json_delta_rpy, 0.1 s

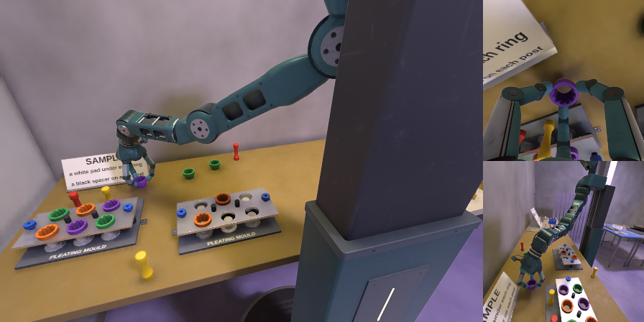R 437 511 52, 0 0 -100, -81 -58 0, 42, tips 0 -29 152, 27 15 152, -25 14 152. Base. Camera -341 284 511, 85 -18 -49, -23 -97 -3

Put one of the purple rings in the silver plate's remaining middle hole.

{"arm": {"position": {"x": 0.0, "y": 0.1, "z": 12.1}, "grip": 0.18}}
